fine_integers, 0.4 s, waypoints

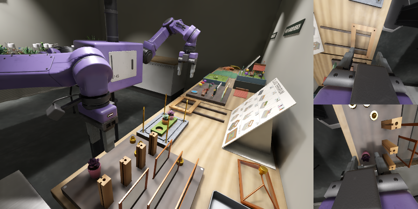R 399 -368 109, 1 1 -100, 100 1 1, 52. L 393 234 206, 0 0 -100, -100 -2 0, 67. Base. Camera 689 -560 392, -47 77 -43, 84 54 7
39867,-36846,10874,-22039,-22336,-222,5205,39254,23393,20630,22422,-21986,-16,6707,0,0,0

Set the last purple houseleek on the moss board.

39346,-40013,8686,-21959,-22456,-27,5205,39285,23431,20568,22440,-22053,18,6707,-2,0,-8
